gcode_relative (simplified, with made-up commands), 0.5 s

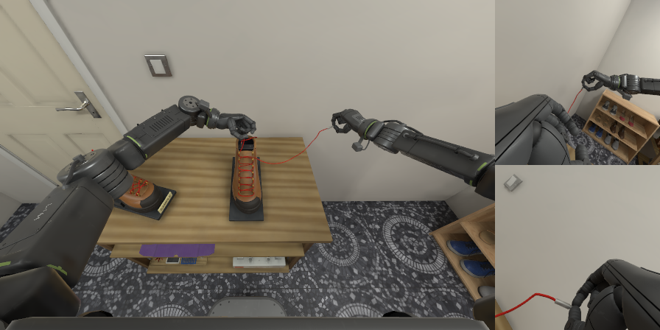R 679 -319 291, 56 24 -80, 72 34 60, 0, tips 14 31 91, 16 43 92, 6 37 56, -8 35 50, -18 34 45. L 570 -11 332, -62 -66 -42, -72 69 0, 6, tips 14 -26 90, 15 -53 91, 5 -37 62, -9 -34 55, -18 -33 49. Base. Head 0 50. Camera 132 -1 718, 64 0 -77, 0 -100 0

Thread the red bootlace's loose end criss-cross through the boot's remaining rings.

T1 G91 G1 X-32.0 Y100.5 Z15.9 A-11.1 B1.8 C1.9 S0.0
T1 M100 (thumb) -0.3 1.2 -1.2
T1 M100 (index) 0.1 -1.3 -1.9
T1 M100 (middle) 0.0 1.1 -1.6
T1 M100 (ring) -0.9 1.0 -1.6
T1 M100 (little) -0.1 0.0 -1.3
T2 G91 G1 X0.2 Y0.4 Z-0.1
